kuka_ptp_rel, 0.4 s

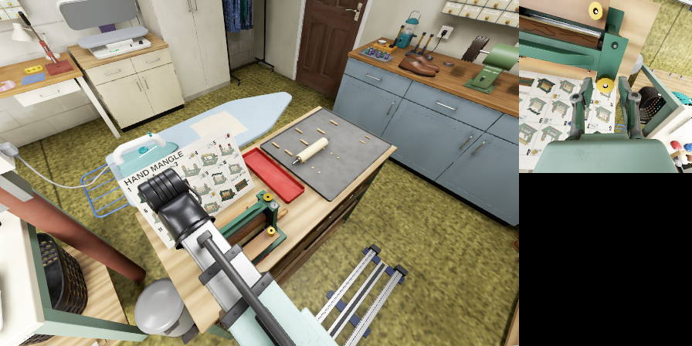R joints -94 107 46 46 0 -107 167, 17 526 215, 1 0 -100, -96 -28 0, 43. Torso joints 642. Base. Head 50 50. Camera 4 229 778, 41 49 -77, 77 -64 0

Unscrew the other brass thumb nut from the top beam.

GRIP(21.0)
